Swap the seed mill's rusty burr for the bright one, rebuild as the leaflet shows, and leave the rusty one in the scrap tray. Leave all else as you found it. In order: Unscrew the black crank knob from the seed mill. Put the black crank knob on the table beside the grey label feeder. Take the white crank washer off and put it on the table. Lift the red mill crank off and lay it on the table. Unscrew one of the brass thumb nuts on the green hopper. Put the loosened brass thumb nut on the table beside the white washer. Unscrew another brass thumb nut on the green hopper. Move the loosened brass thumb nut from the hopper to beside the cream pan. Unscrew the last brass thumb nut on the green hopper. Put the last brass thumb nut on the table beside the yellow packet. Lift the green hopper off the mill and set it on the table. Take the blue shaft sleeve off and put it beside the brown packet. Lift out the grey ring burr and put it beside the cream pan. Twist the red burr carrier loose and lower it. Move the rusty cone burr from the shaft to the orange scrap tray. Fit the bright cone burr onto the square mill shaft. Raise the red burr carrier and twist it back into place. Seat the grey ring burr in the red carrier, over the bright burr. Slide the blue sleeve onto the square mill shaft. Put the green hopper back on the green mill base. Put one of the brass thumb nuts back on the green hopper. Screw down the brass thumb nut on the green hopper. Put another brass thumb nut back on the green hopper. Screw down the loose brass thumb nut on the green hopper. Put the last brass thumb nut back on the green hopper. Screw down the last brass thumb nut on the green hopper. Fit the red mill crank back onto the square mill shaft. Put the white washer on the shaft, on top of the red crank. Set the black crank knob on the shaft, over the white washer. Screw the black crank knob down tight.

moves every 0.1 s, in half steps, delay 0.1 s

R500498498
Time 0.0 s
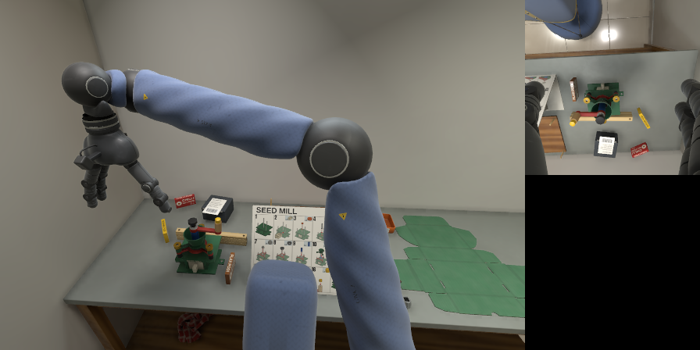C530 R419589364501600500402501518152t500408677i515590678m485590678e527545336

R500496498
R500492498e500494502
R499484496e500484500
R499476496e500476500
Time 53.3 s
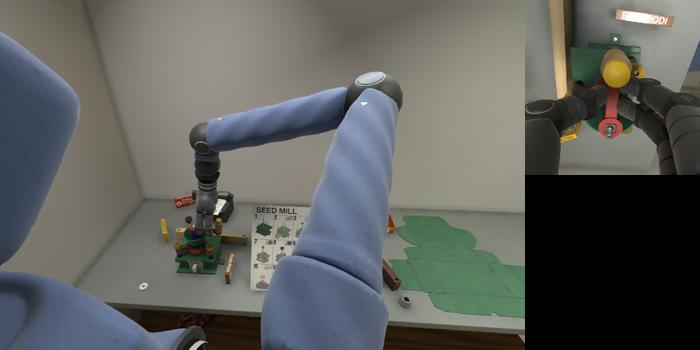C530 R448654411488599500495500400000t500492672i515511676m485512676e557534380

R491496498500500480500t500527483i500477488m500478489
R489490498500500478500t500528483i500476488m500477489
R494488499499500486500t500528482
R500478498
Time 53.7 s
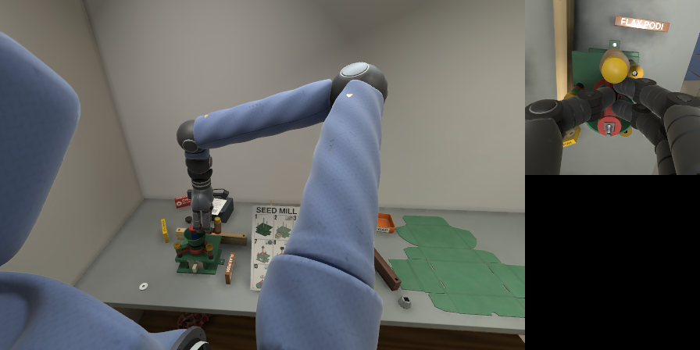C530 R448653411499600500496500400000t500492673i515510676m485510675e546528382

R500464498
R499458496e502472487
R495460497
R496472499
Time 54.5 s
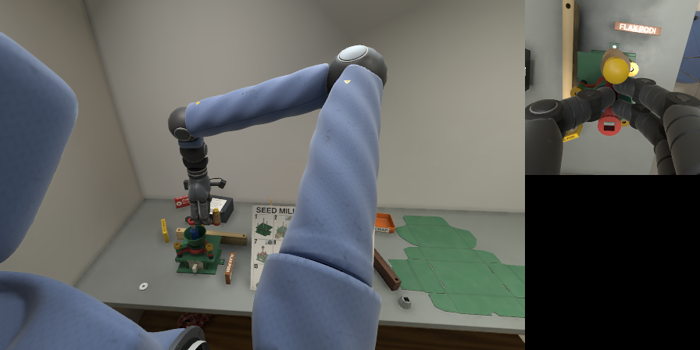C530 R448644411500600500496500400000t500492673i515510676m485510675e545522379

R485494497500498500500
R472490493
R453488488500496500500
R436484486500494500500
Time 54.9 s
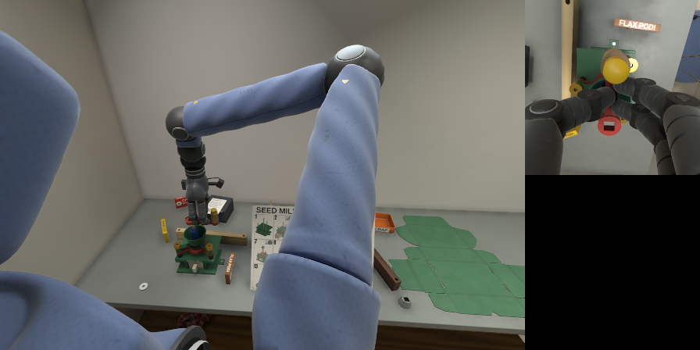C530 R444643410500600500497500400000t500492673i515510676m485510675e541522381

R419484483500494500500
R406488479500494500500e422494519
R402508478498492500500e415504522
R407530481498492500500
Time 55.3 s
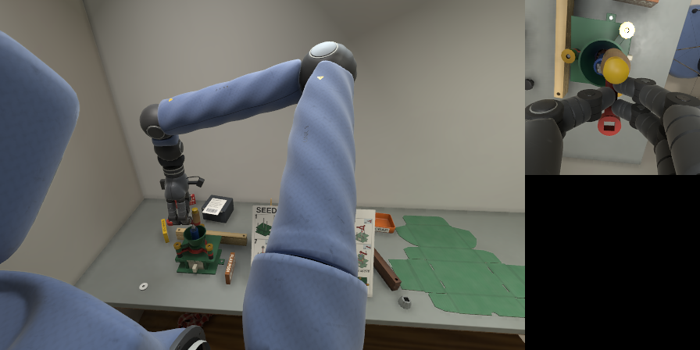C530 R426641406500600500502500400000t500492673i515510676m485510676e524520385

R417550481500492500500
R426564484500492502500
R434576484500492502500
R443582488500492500500e437554524
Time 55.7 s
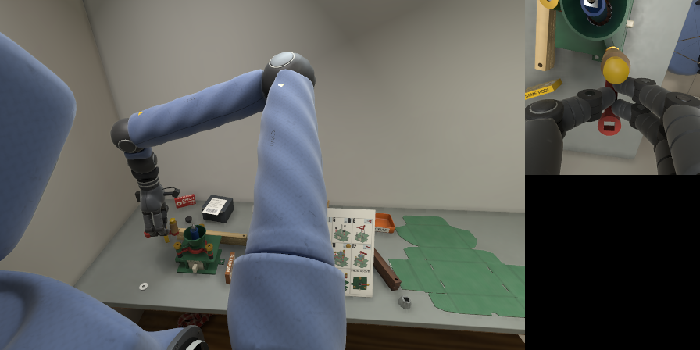C530 R408653403500600498508498400000t500492673i515510676m485510676e507530391

R461590489500490500500e451556521
R477596494500490502500
R487594496500492502500
R491588496500494500500
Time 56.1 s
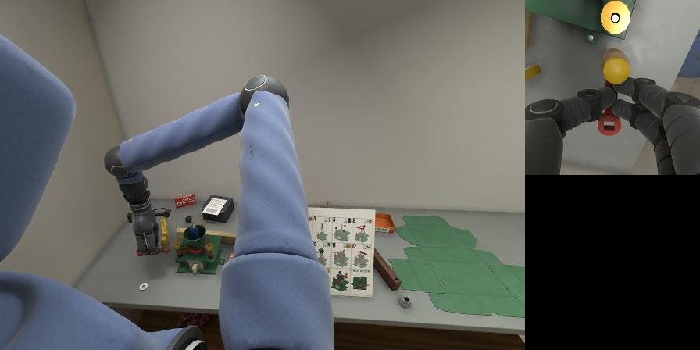C530 R400674401501600498515498401000t500492673i515510676m485510676e497544396

R493570497502496500500
R495554497502496500500
R495538497e491526506
R498528498e497520505
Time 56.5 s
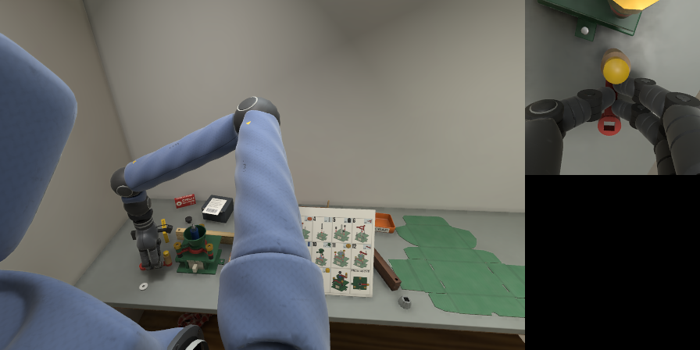C530 R399690401501600498519498402000t500492673i515510676m485510676e493553398

R500518498500500502500e503516504
R500514498
R500510498
R500506498
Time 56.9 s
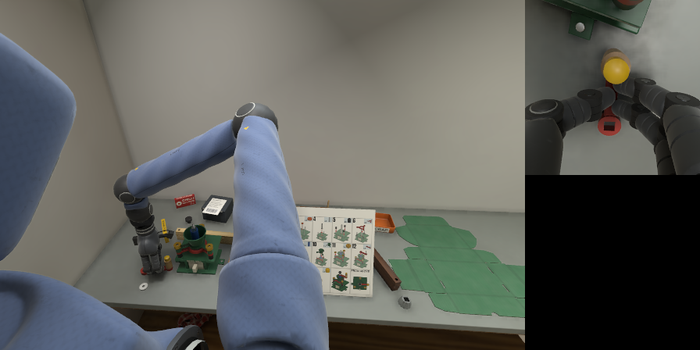C530 R399694401500600498519498402000t500492673i515510676m485510676e493555399

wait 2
R500506498t500525485i500480490m500480490
Rt500509494i500493496m500494496
Rt500490502i500509501m500509501
Rt500482504i500515503m500515503
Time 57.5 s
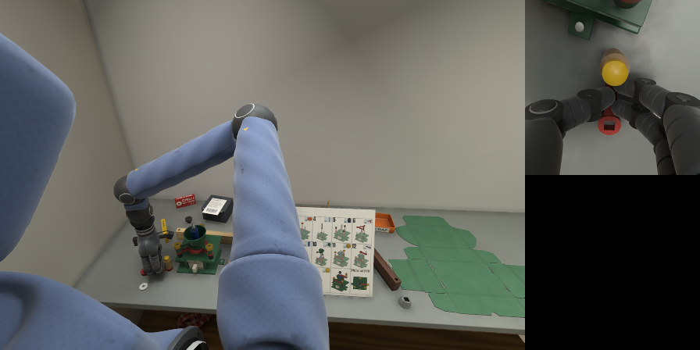C530 R399694401500600498519498402000t500491672i515510675m485510675e493556399

R500504498t500479505i500518504m500517504
Rt500477506
Rt500489502i500504500m500504500
Rt500496501
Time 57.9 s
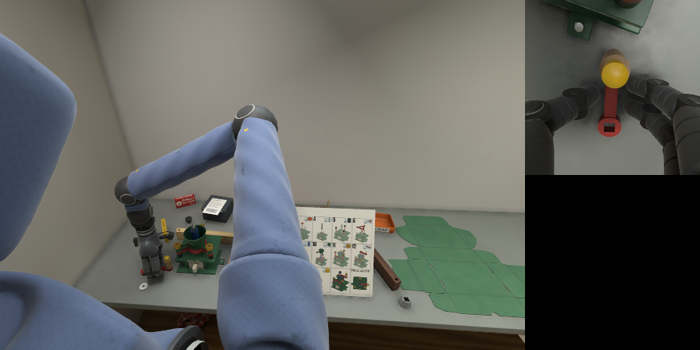C530 R399695401500600498519498402032t500471677i515526679m485526679e493556399

R500496498
R500490498t500501500i500499500
R498478498t500502500
R498462498t500503499
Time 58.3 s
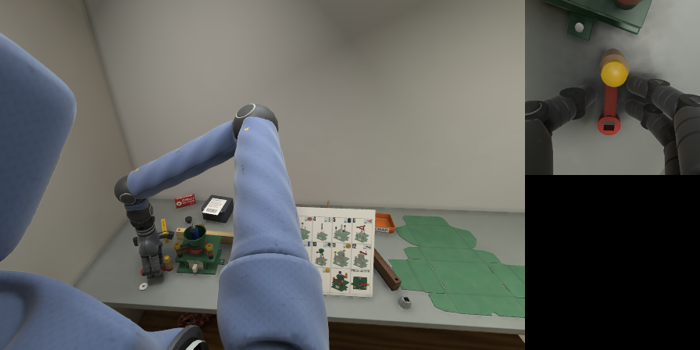C530 R399693401500600498519498402032t500471677i515525678m485525678e493555398

R500444498
R502424498
R512408500500504500500t500501500e521438484
R529402503500510500500
